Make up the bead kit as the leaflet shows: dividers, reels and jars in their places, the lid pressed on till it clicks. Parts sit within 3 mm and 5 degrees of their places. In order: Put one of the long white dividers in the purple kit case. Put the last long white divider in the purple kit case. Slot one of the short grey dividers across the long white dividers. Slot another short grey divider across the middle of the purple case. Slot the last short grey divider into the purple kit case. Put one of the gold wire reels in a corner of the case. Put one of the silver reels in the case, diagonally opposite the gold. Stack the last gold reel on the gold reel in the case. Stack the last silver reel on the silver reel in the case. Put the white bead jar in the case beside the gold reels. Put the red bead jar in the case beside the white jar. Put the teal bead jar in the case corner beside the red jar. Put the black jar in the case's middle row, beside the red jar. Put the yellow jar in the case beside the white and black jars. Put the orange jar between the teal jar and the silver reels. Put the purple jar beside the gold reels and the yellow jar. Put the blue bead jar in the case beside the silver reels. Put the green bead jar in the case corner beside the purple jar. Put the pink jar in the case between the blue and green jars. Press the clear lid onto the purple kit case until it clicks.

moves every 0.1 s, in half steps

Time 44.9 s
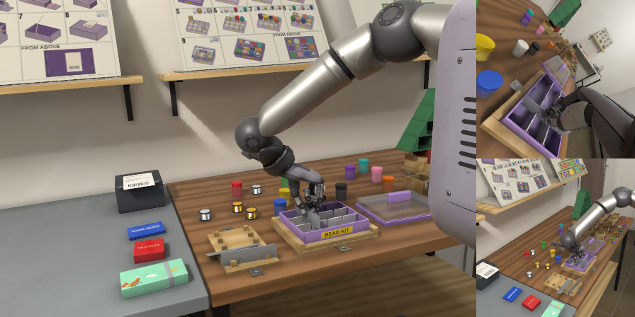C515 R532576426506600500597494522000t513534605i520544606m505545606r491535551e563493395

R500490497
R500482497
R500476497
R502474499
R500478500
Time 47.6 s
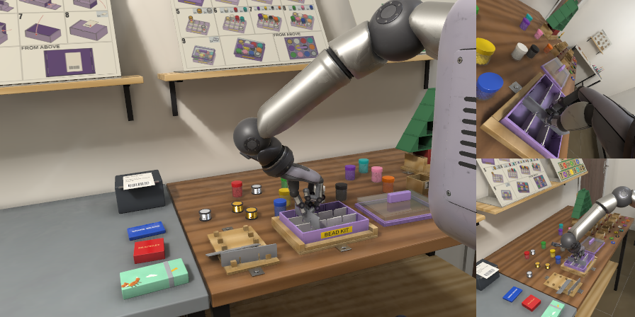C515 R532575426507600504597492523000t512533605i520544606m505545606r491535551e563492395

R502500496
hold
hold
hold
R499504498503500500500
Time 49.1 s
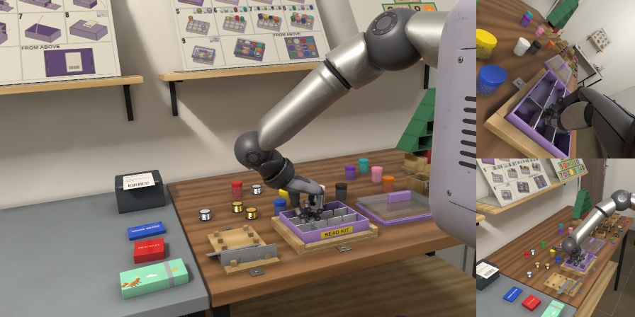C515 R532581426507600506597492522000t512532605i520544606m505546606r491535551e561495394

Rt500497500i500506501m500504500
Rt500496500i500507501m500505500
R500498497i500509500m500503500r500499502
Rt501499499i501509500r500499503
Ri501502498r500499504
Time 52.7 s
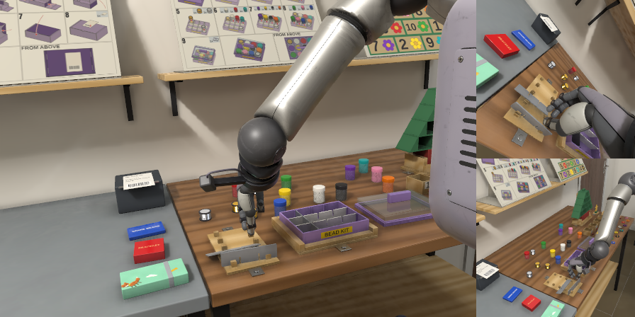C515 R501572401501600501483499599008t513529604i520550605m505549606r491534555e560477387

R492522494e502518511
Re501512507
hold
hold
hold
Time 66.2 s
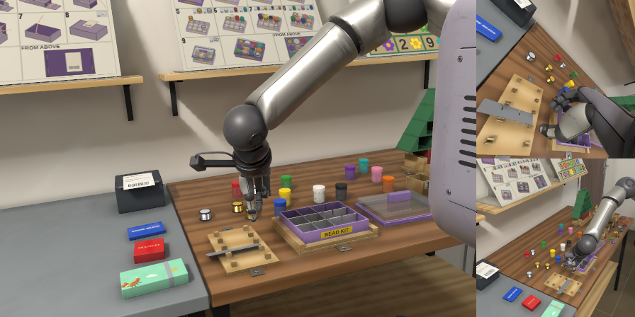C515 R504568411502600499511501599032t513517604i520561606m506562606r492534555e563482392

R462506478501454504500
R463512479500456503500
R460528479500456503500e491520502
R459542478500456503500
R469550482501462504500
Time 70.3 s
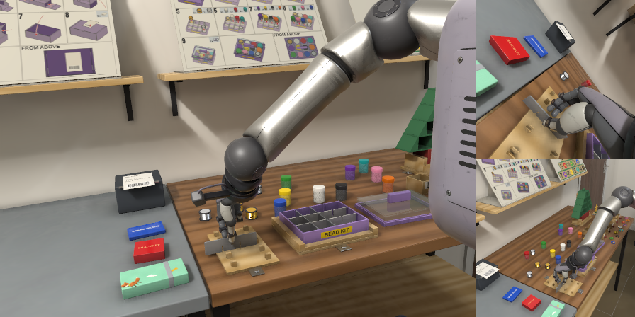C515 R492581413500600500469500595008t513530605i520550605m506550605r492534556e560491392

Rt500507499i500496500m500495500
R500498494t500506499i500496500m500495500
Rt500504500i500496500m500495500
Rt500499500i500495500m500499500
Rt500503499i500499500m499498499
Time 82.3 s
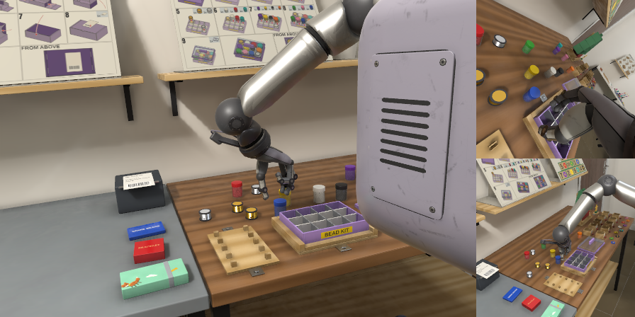C515 R512568436500600500584500554037t513515604i520564606m506564605r492534556e553481411

B517511533
hold
hold
hold
hold
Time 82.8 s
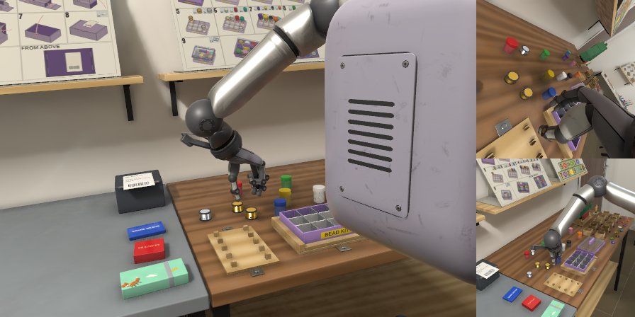C515 R502568435500600500581500559037t513515604i520564606m506564605r492534556e544481413

hold
hold
hold
hold
R495498515500496500500
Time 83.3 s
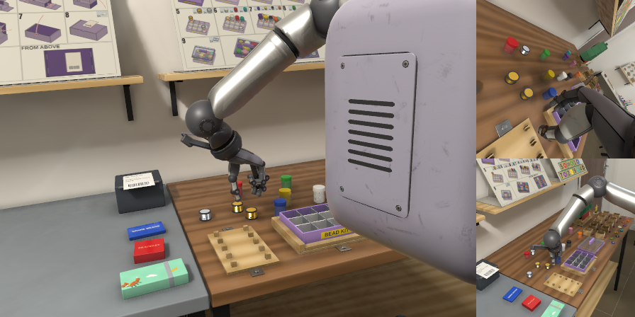C515 R502568435500600500581500559037t513515604i520564606m506564605r492534556e544481413

R488498537500490500500
R479498569500480500500
R473498590500472500500
R469502601502466499500e494534508
R470508599503464500500
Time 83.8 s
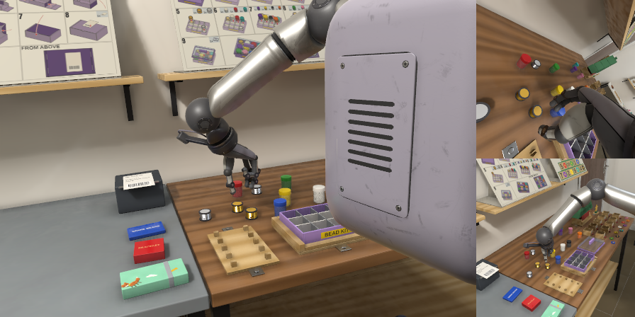C515 R498568449500600499572500570037t513515604i520564606m506564605r492534556e542485414

R475524586503466500500
R479538569501470502500
R486544544501478502500
R491540524501486502500
R498526507
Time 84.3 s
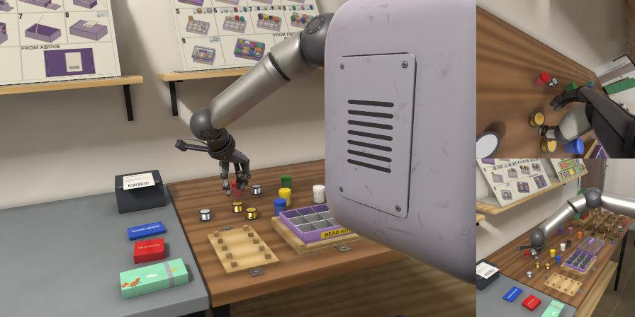C515 R494575463500600500557500582037t513515604i520564606m506564605r492534556e540494415

hold
R500502497
hold
hold
R503510497
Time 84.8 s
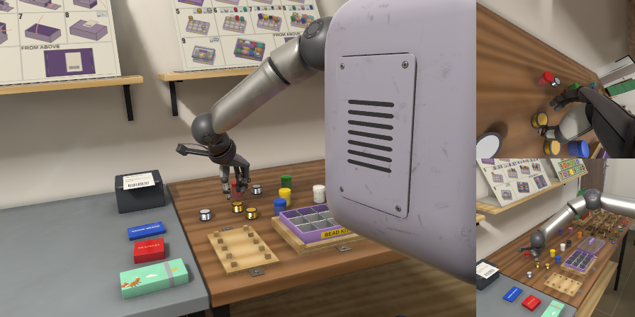C515 R494577463500600500556500583037t513515604i520564606m506564605r492534556e540495415

R506520498499500498500
R507530496
R505530496
R503528497
R502522499
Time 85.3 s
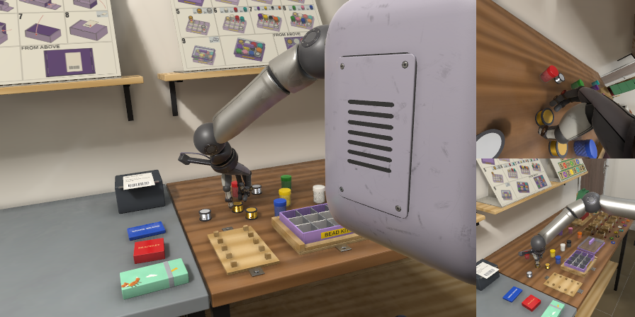C515 R495583463500600500556500583037t513515604i520564606m506564605r492534556e539498415

hold
R499504498
hold
Rt500504500i500495500m500496500
Rt500505500i500494500m500495500
Ri500494500m500495500
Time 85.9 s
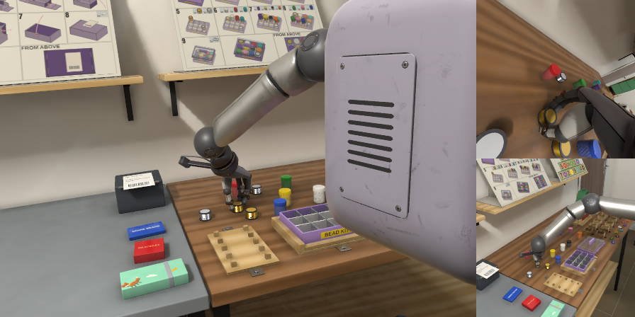C515 R494584463500600500556500583031t513517604i520561606m506561605r492534556e539499415

Rt500504500i500494500m500495500
Rt500504500i500494500m500495500
Rt500499500i500499499m500495500
R500500497t500503499i499497499m500499499
Rt501508499i499496499m500498499r500500498
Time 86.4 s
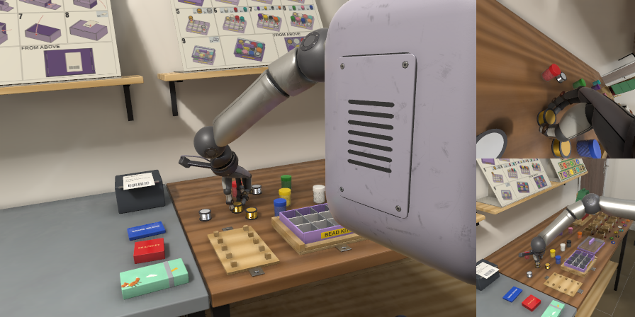C515 R494584463500600500556500583026t512518605i520556605m506556606r492534556e539499415

Rt501509498
Rr500500497
Rt500508499i499495499m500497499
Rr500500498
Rr500500498
Rt501509498r500500498
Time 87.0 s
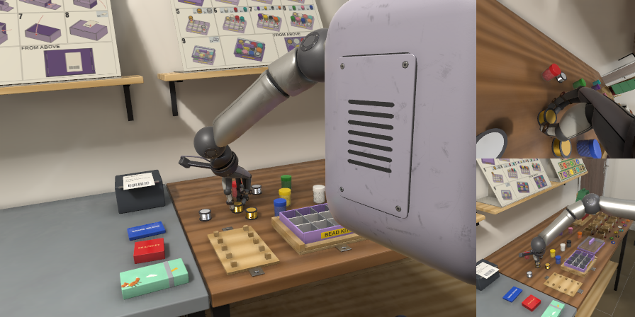C515 R494584463500600500556500583025t512519605i520556606m506557605r492534551e538499415

Rr500500498
R502492499r500500498e507500505
R502480499m499496499r500501498
R502462496501492502500
R505440493501482502500
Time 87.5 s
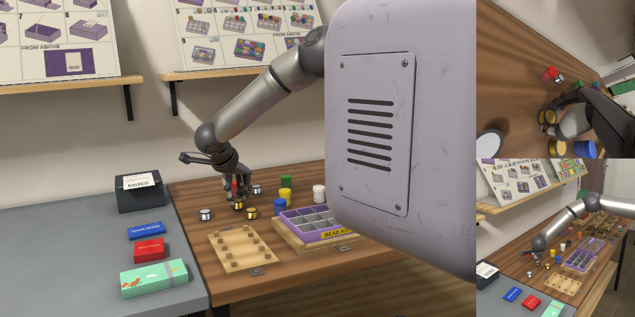C515 R495581463500600500554500584024t513520604i520556606m505557605r492535549e540498416

R514426482500470500500r500501498
R529424469500462500500
R541436459500458500500e576418508
R547454453500454500500
R550472448500454500500
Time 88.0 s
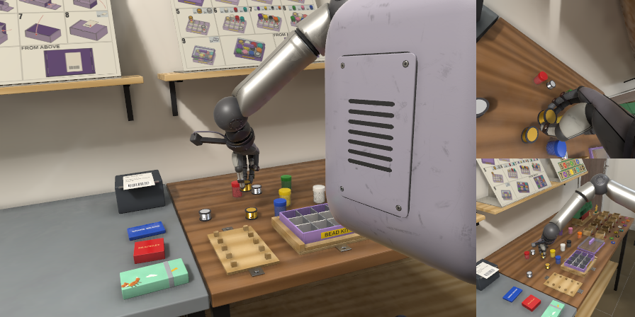C515 R501568457500600500528500596024t513520604i520556606m505557605r492536547e553481417

R556484440499452498500
R565492432499454498500
R570496425499452498500e590464496
R570500428500454500500
R561502436500454500500
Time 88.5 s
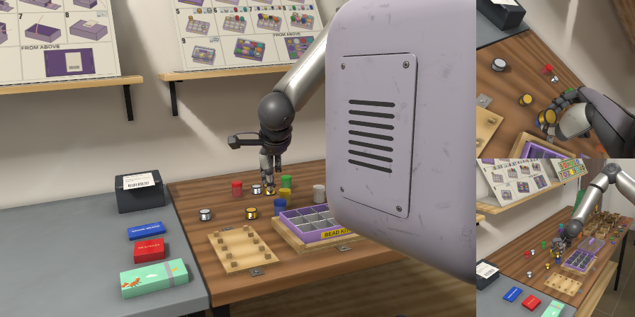C515 R515567443500600501494499600024t513520604i520556606m505557605r492536547e570472416

R552508444498458501500
R547516448499464498500
R540524454499472498500
R528532468499478498500t499509498
R514528482500486500500
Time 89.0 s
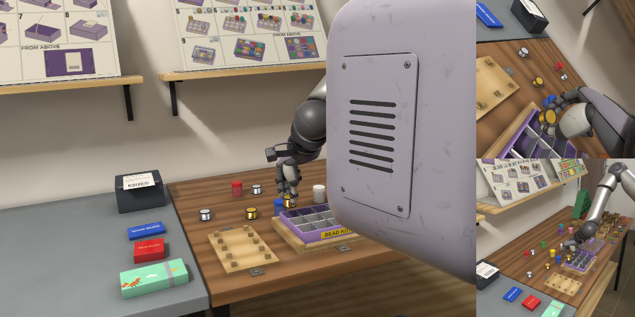C515 R524571434500600500471500596024t512520604i520556606m505557605r492536547e582472416

hold
R500508497500498500500
hold
hold
R499498498
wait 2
R499508498t501508498
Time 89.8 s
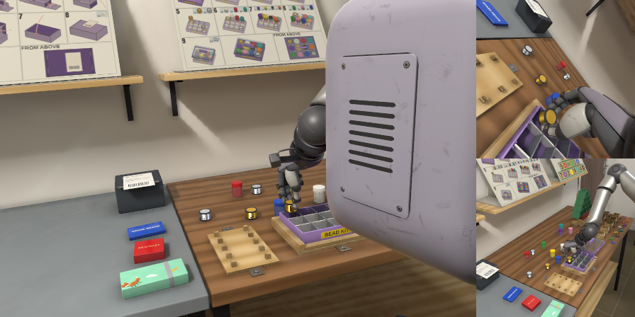C515 R524573433500600500469500595024t511520604i520556606m505557605r492536547e582474417

R499518498501500502500
R499524498
R500522500t501507499i500496499m500497499
R499514498t500502500i500499500m500499500
R499508498t500499500i500501500m500501500
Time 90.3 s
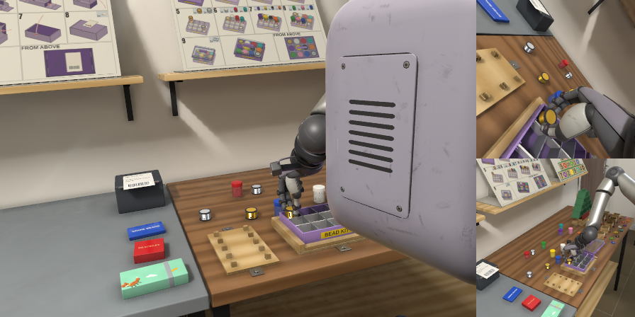C515 R524577433499600500469500595025t511519604i520556606m505557605r492536547e582477418

Rt500498500i500503500m500502500
Rt500497500i500504500m500504500
Rt500496500i500505500m500505500
Rt501497500i500507500m500505500r500499504
R499498498502500499500t501499500i500504500m500504500
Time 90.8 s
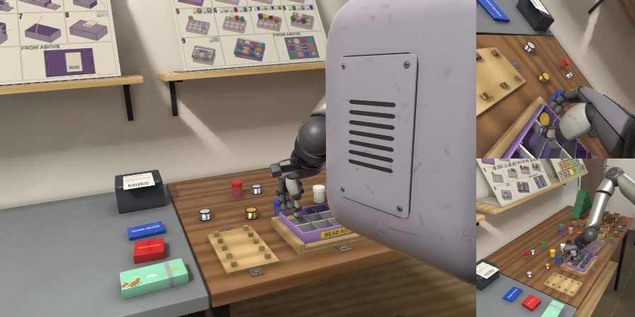C515 R524578433499600500469499595035t511515604i520562606m505562606r492536548e581478419

Rr500499504
Rr500499504
Rm501500500r500499504
Rr500499504
hold
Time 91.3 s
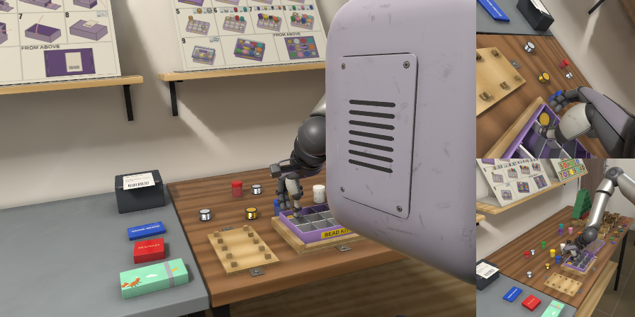C515 R524577433500600501469499595037t512515604i520564606m505564605r492534554e581478419

hold
R499484498
R498466501
R493452519500498500500
R486450542
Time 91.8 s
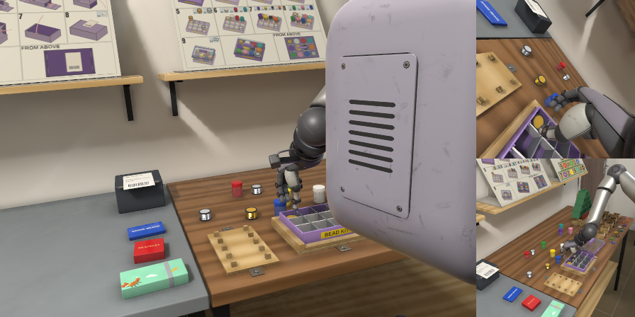C515 R524572435500600501469499595037t512515604i520564606m506564605r492534556e582475417

R474460579500494500500
R466474607500492500500
R461486628500492500500
R460494634500492500500
R459496635500492500500
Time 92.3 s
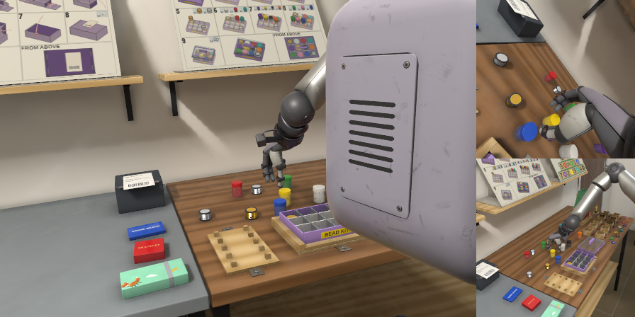C515 R517568459500600500464500593037t512515604i520564606m506564605r492534556e578472416

R459498635500492500500
R459498635500492500500
R457502633501492502500
R460518621501492502500
R468538603501492502500
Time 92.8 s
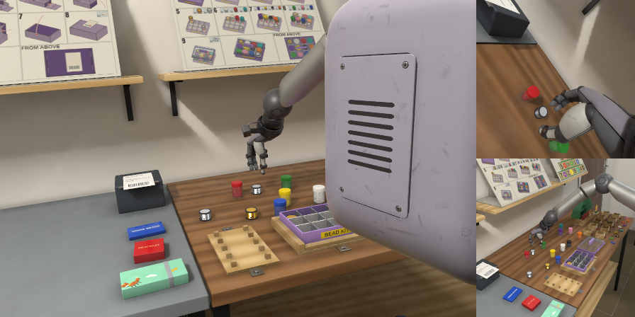C515 R508570486500600499458501591037t512515604i520564606m506564605r492534556e565483421

R483550568
R494548535
R498532510
hold
hold
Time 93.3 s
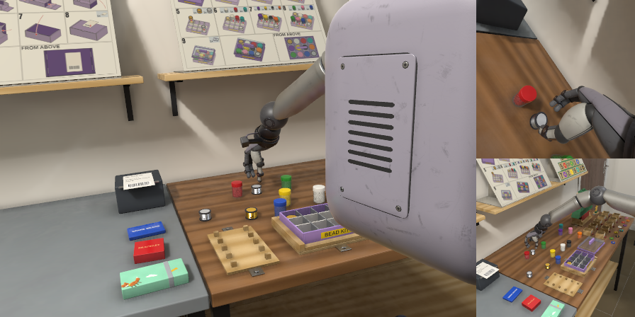C515 R507577493500600500457500590037t512515604i520564606m506564605r492534556e561497423

hold
hold
hold
R500508497
R500518497
R502528499
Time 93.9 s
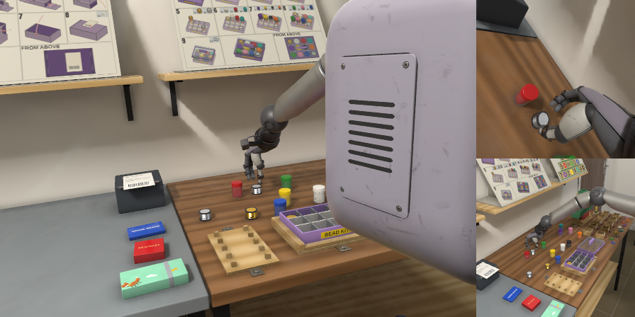C515 R507579493500600500457500590037t512515604i520564606m506564605r492534556e561498423

R502530499
R502526499
R502520496
R502510499
hold
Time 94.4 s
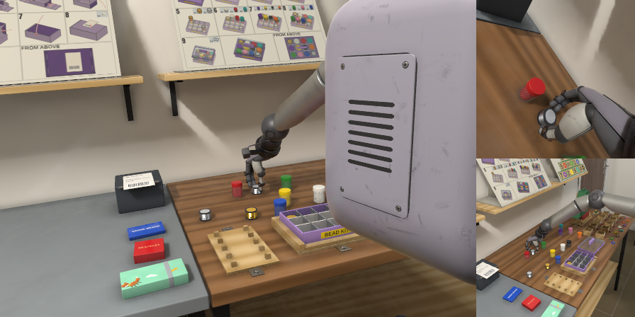C515 R508584493500600500457500590037t512515604i520564606m506564605r492534556e560501423

hold
Rt500504500i500494500m500495500
R500498497t500505500
Ri500493499m500494500
Rt500504500i500493499m500494500
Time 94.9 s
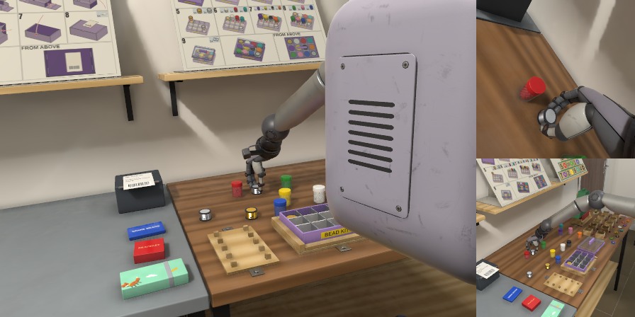C515 R508584493500600500457500590027t512519604i520558605m506559605r492534556e560502424

Rt500501500i500496500m500494500
Rt500499500i500499500m500497500
Rt501505499i499499499m499499499r500500499
Rt501511498i499497499m499498498r500500498
Rt501508499i500498500m500499499r500500497
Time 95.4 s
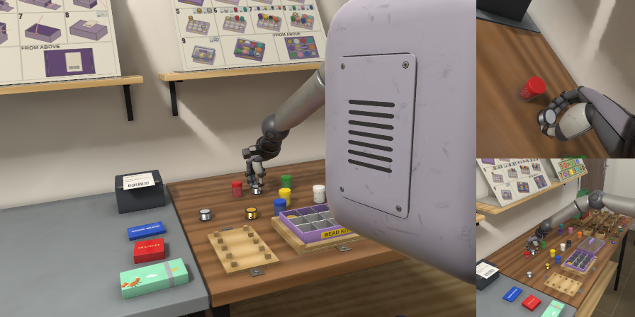C515 R508584493500600500457500590025t513520604i520557605m505557605r492534554e560502424

Ri500497499m500497499
Ri500496499r500500498
Rr500500498
Rt500506499r500500498
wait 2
R499486496r500501499
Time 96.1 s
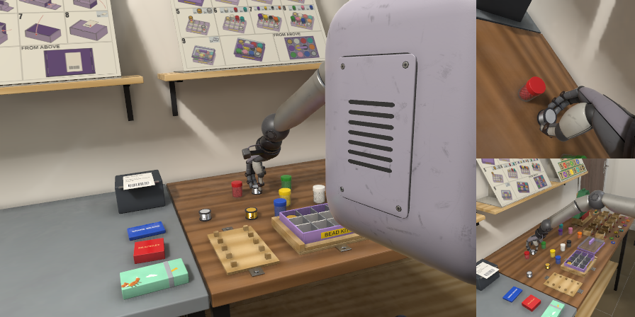C515 R508584493500600500457500590025t512519605i520557605m505557605r492534551e560502424

R499474496500498500500
R502450493500488500500
R506434489500478500500r500501499e549466505
R517424474500470500500e572454503
R530426458500468500500e585448500
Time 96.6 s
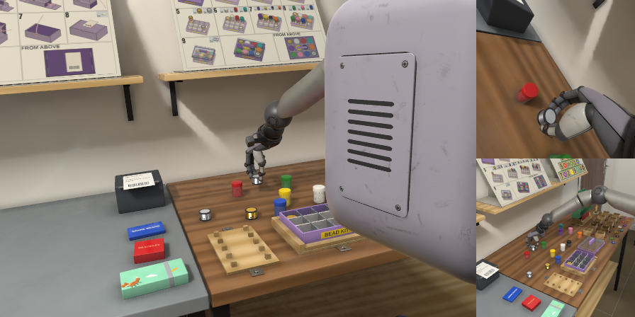C515 R509575492500600500448500586025t512519605i520557605m505557605r492535549e566496424

R533444450500466500500t500507498i499496499
R531462451500464500500t500508498m500496499r500500499
R531480451500460500500t500509498i499495499
R535488446500458500500r500501498
R547492432500456500500
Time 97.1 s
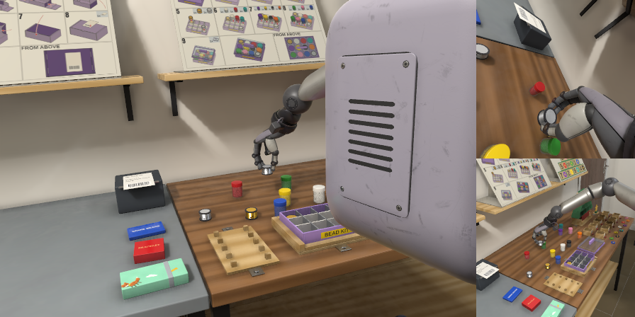C515 R516567482500600500427500569024t512520604i520556605m505557605r492536548e584490423

R555494417500454500500
R563496408500454500500
R566498402498454501500e611526463
R567498401497454500500e609536457
R569498402497452500500
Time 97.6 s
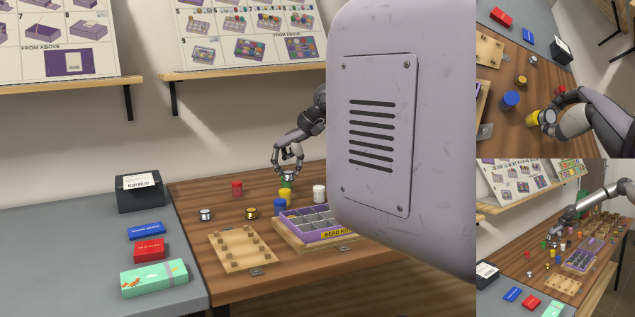C515 R528567464500600500409500541024t512520604i520556605m505557605r492536547e606494416

R569498402499452498500
R569500402500452500500
R567500401499454498500
R566500402499454498500
R560500410499454498500
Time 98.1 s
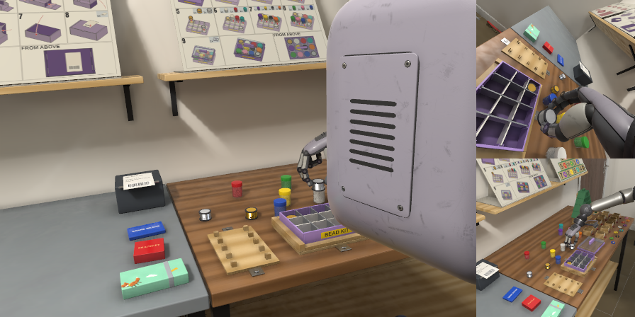C515 R542567443500600501400500508024t512520604i520556605m505557605r492536547e625503403

R553500421497456500500
R544502438497456500500
R536504450499458498500
R534514451499466498500
R534522448499476498500
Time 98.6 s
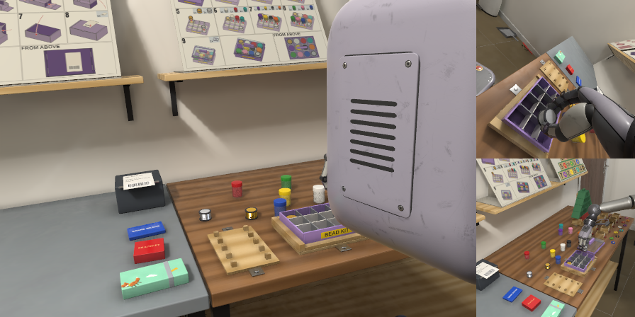C515 R552567430499600501403500477024t512520604i520556605m505557605r492536547e632511394

R528530456499484498500
R517532471499488498500
R508524488
hold
hold
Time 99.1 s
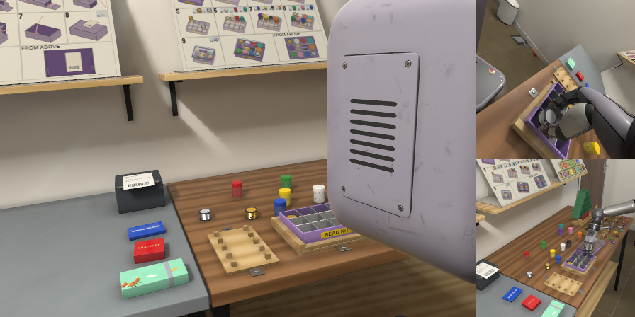C515 R556573424500600500405500469024t512520604i520556605m505557605r492536547e634514390

R499500498
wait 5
R497498500
hold
hold
hold
R497510500
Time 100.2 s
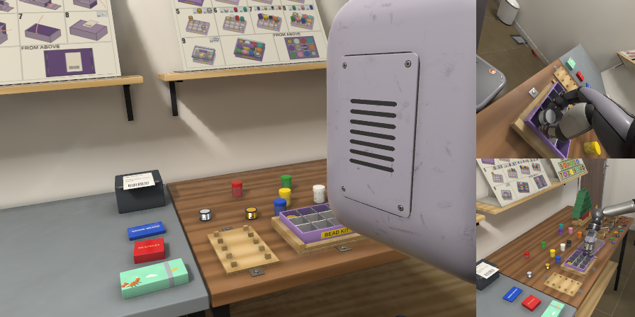C515 R556573424500600500405500469024t512520604i520556605m505557605r492536547e634514390

R496520498
R496526498
R497522500t501506499i499496499m500497499
R499514498t500502500i500499500m500499500
R499508498t500499500i500501500m500501500
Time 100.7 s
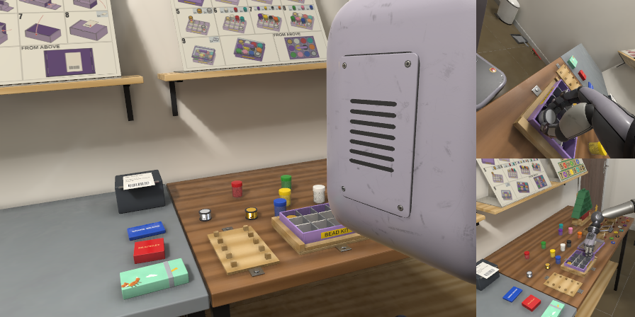C515 R555577424500600500405500469025t512519604i520557605m505557606r492536547e633513392

R499502498t500498500i500502500m500502500
Rt500497500i500504500m500504500
Rt500496500i500505500m500505500
Rt500497500i500505500m500505500r500499502
Rt501499500r500498505
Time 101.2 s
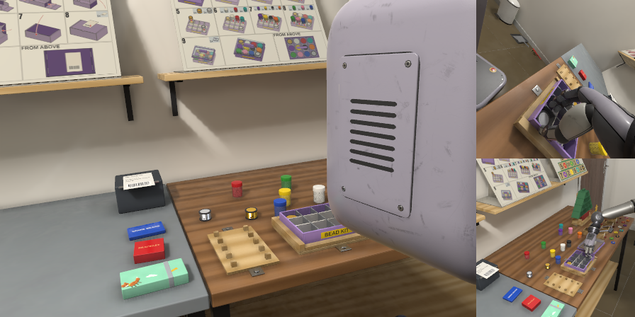C515 R555578424500600500405500469035t512515604i520563605m505563606r492536548e633513392

Rr500498506
Rr500499505
Rr500499504
hold
hold
